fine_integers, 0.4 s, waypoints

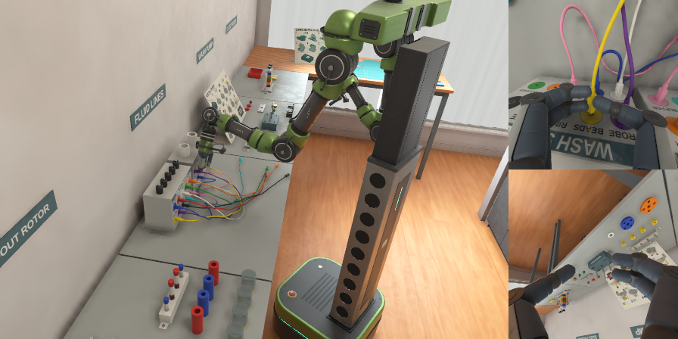R 399 -338 1087, 47 6 -88, 17 97 16, 47, tips 0 -33 130, 12 32 131, -12 31 130. L 545 379 950, 15 -8 -99, -46 87 -14, 2, tips 0 8 125, 12 -10 130, -12 -12 131. Base. Camera -547 1418 1895, 52 -67 -53, -76 -65 7
39879,-33821,108729,2754,26444,1533,4690,0,-3253,12959,1151,3154,13083,-1151,3140,13038,54481,37887,95042,-7369,29167,-1685,188,0,776,12537,1152,-1038,12986,-1151,-1204,13051,0,0,0

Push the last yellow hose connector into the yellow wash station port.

39766,-33919,108733,2755,26438,1537,4743,0,-3326,12944,1152,3164,13073,-1151,3150,13028,56536,39139,95226,-7602,29377,-1784,0,0,-1019,11145,1152,690,11780,-1151,759,11775,-10,-6,0
